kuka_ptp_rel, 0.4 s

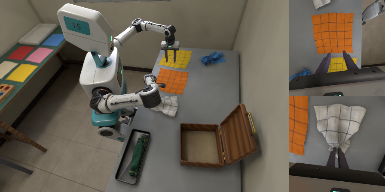R joints 111 17 -120 121 97 -60 114, 323 -53 32, 0 0 -100, -29 -96 0, 10. L joints 98 48 -89 93 96 -97 -61, 492 257 148, 0 0 -100, -95 30 0, 51. Torso joints 312. Base. Camera 380 -800 1052, -9 63 -77, 99 -3 -15

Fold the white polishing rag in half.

R: PTP_REL {A1 0.24, A2 0.13, A3 0.27, A4 0.08, A5 0.36, A6 -0.23, A7 -0.09}
R: GRIP(40.2)
